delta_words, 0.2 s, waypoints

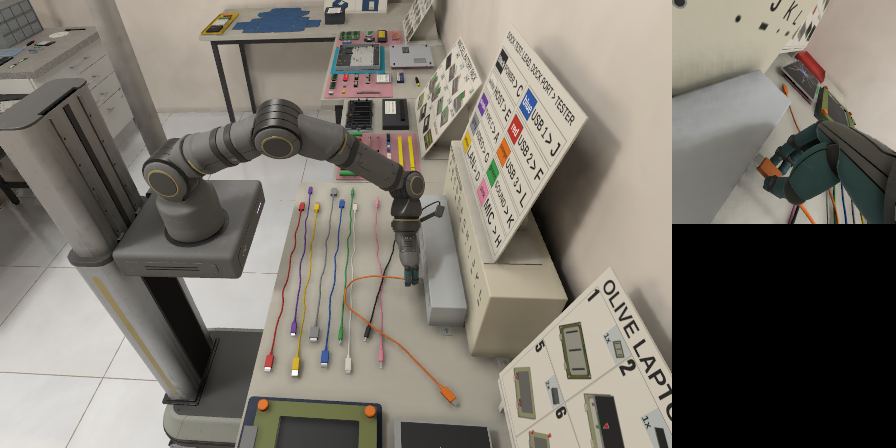R 134 730 609, 4 100 -2, -12 -2 -99, 11, tips 13 23 104, 20 47 105, 5 46 105. Base. Camera 776, -4 67 74, 100 5 0

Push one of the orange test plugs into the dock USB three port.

R right 7 near 2 tipnear 1 cw 2 tipleft 1 close 11t502519494i498492497m499492496 B500500500
